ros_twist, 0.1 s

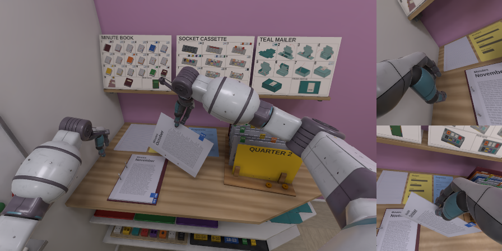R 752 -290 296, 6 35 -94, 58 -78 -25, 0, tips 21 51 153, 34 68 154, 9 68 154. L 896 64 157, 6 -2 -100, -98 20 -6, 52, tips 21 -22 153, 30 -94 154, 6 -95 154. Base. Head -26 34. Camera 126 -39 734, 75 -36 -56, -44 -90 0

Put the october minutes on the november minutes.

right_twist: {linear: {x: 0.002, y: 0.044, z: -0.012}, angular: {x: 0.82, y: 0.17, z: -0.48}}
right_gripper: {position: 0.000}
right_thumb: {thumb_x: 0.000, thumb_y: 0.000, thumb_z: 0.000}
right_index: {index_x: 0.000, index_y: 0.000, index_z: 0.000}
right_middle: {middle_x: 0.000, middle_y: 0.000, middle_z: 0.000}
left_twist: {linear: {x: 0.000, y: 0.000, z: 0.000}, angular: {x: 0.00, y: 0.00, z: 0.00}}
left_gripper: {position: 0.052}
left_thumb: {thumb_x: 0.000, thumb_y: 0.000, thumb_z: 0.000}
left_index: {index_x: 0.000, index_y: 0.000, index_z: 0.000}
left_middle: {middle_x: 0.000, middle_y: 0.000, middle_z: 0.000}
cmd_vel: {linear: {x: 0.000, y: 0.000}, angular: {z: 0.00}}
head: {pan: 0.00, tilt: 0.00}
